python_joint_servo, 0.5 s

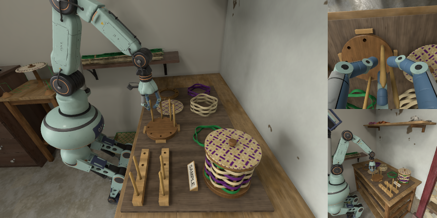R joints 8 8 119 3 41 -67, 378 -51 139, 1 1 -100, 55 84 1, 19, tips 0 -17 146, 16 9 147, -15 9 147. Torso joints 177. Base. Camera 509 -745 591, -8 82 -56, 100 3 -9
arm.servo_j([0.136, 0.148, 2.080, 0.050, 0.716, -1.163])
arm.gripper.move(0.019)
arm.move_thumb(0.000, -0.017, 0.146)
arm.move_index(0.016, 0.009, 0.147)
arm.move_middle(-0.015, 0.009, 0.147)
torso.move(0.177)
base.move(0.000, 0.000, 0.000)

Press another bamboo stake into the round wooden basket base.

arm.servo_j([0.276, 0.055, 1.969, 0.074, 0.935, -1.317])
arm.gripper.move(0.027)
arm.move_thumb(0.000, -0.021, 0.147)
arm.move_index(0.019, 0.011, 0.147)
arm.move_middle(-0.018, 0.011, 0.147)
